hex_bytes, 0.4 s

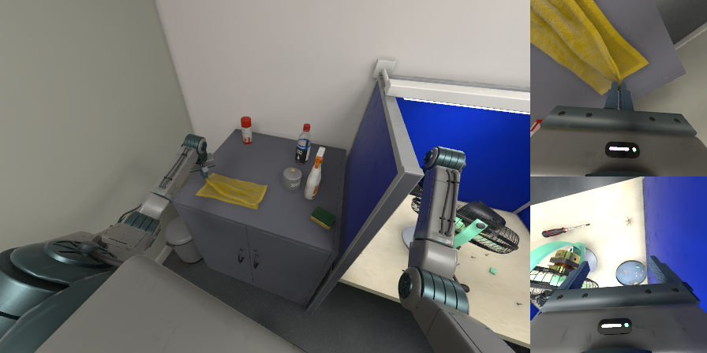R 506 551 416, 0 100 0, -90 0 43, 110. L -291 634 659, -7 98 16, -91 0 -41, 3. Camera 1635, 0 70 72, 100 0 0

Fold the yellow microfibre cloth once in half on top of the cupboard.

8048007FD800800800000905973A097F08047B7FFF
